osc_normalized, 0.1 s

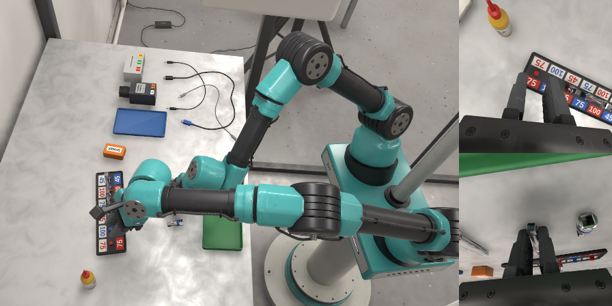R 721 -14 21, 42 -4 -91, 8 100 0, 11. L 878 90 115, 50 18 -85, 31 -95 -2, 24. Camera 786 554 1092, -20 -56 -81, -98 15 13

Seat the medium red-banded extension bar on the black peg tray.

[0.000, 0.000, 0.024, 0.000, 0.000, 0.000, 0.99, -0.013, 0.013, 0.000, 0.007, 0.012, 0.000, 0.49]
